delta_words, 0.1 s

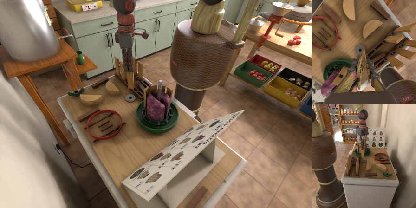R -104 462 666, 0 100 1, 1 -1 100, 11. Base. Camera 674, 4 73 68, 100 -6 0

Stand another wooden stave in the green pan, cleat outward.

R right 13 up 14 near 45 ccw 25 close 11 B500500500
